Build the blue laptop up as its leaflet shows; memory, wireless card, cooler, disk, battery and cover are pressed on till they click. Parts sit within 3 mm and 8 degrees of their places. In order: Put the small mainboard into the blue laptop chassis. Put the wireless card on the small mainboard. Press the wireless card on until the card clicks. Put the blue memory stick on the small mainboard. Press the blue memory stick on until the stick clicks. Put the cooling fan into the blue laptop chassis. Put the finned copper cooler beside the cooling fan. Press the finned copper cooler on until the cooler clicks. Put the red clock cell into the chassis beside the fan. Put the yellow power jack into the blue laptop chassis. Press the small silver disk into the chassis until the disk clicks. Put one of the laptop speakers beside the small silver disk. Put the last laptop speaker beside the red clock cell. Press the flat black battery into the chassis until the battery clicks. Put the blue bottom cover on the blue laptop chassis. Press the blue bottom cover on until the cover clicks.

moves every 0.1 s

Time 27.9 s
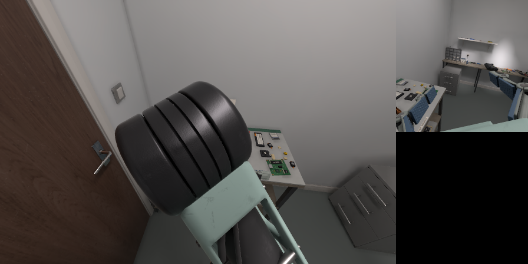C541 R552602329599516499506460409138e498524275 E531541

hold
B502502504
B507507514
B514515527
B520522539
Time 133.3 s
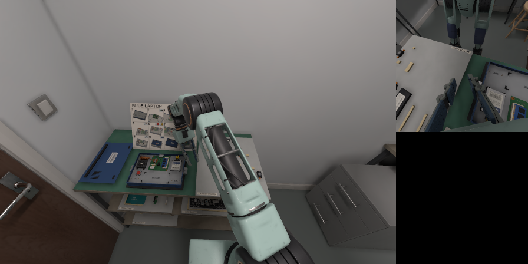C543 R494662370531584456419499442036e503557334 E502543

R525500496499481499500
R524500495499482498500
R525500496499481498500
R525499496499481499500e498484490
R525499496499482499500
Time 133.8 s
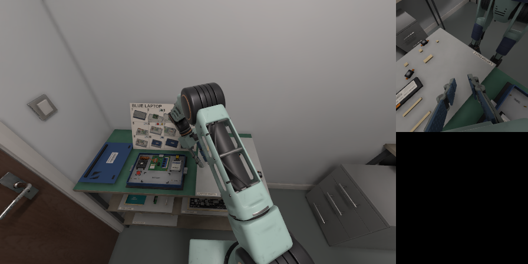C543 R507661368546583468444499417036e503548330 E502543

R525499496499482499500
R525500497499482498500
R525500496500482498500
R524500496500482499500
R524499496499481499500
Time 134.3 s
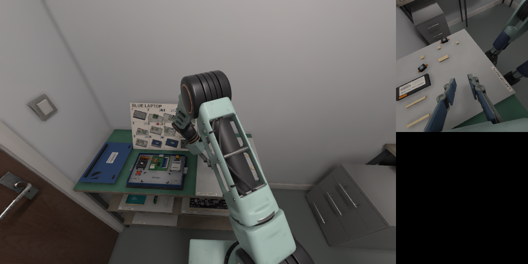C543 R521661366556581486476499403036e504539324 E502543

R524499496499481498500
R524500496500482498500
R525500496500482499500
R525499497500482499500
R525499497500481498500
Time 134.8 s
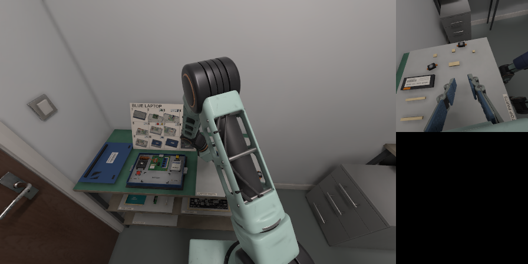C543 R535661364560580506511499401036e506531318 E502543

R525500496500481498500
R524500496501482499500
R524499497501482499500
R524499497501482498500
R524499497501482498500
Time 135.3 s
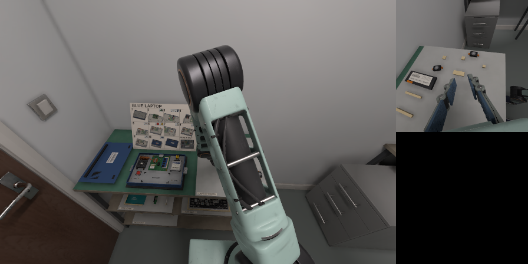C543 R547661363557578526541500409036e505525312 E502543

R523500497500482499500
R522500499500483499500
R521500502500483499500e526495508
R521500510501482499500e542495513
R523500520502481499500
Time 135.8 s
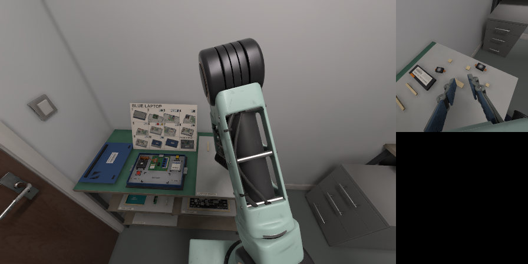C543 R560661365546576545571500430036e513523313 E502543

R525501522501481499500
R528501518501481500500
R524500509501484500500e555498503
R517500502501489500500e550497497
R511501498500492500500e552498493
